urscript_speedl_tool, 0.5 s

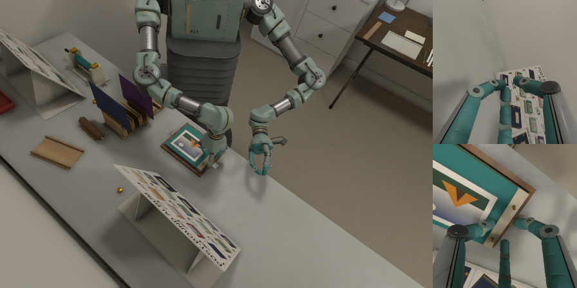R 93 917 566, 0 100 0, 80 0 -61, 40, tips 0 -28 147, 25 14 147, -25 14 146. L 276 857 478, -2 8 -100, 13 -99 -8, 11, tips 0 25 146, 7 -3 146, -7 -3 146. Base. Camera 968, 10 82 56, 99 -12 0

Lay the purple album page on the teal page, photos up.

speedl(in_tool([-0.001, -0.012, -0.075, -0.02, 0.00, -0.04]), a=5) # right
rq_move(183) # right
set_thumb([0.000, 0.000, 0.000]) # right
set_index([0.000, 0.000, 0.000]) # right
set_middle([0.000, 0.000, 0.000]) # right
speedl(in_tool([0.000, 0.000, 0.000, 0.00, 0.00, 0.00]), a=5) # left
rq_move(239) # left
set_thumb([0.000, 0.000, 0.000]) # left
set_index([0.000, 0.000, 0.000]) # left
set_middle([0.000, 0.000, 0.000]) # left
set_base([0.000, 0.000, 0.000])
